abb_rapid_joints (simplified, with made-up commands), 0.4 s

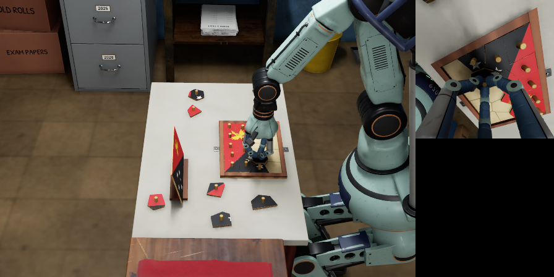R joints -1 -3 135 0 33 56, 320 4 32, 0 0 -100, 57 -82 0, 4, tips 0 -10 145, 9 5 146, -9 5 145. Torso joints 22. Base. Camera 486 1253 1178, -1 -75 -66, -100 0 1
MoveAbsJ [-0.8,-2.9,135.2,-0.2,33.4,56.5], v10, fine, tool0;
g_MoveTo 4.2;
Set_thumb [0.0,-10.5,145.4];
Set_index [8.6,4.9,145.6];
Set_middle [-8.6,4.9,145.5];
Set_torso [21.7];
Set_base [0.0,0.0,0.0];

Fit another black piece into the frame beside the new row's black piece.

MoveAbsJ [-0.8,-1.7,135.0,-0.2,32.5,56.5], v20, fine, tool0;
g_MoveTo 0.0;
Set_thumb [0.0,0.3,139.1];
Set_index [-6.3,-3.4,135.7];
Set_middle [5.3,-3.1,136.5];
Set_base [-0.2,0.2,0.0];
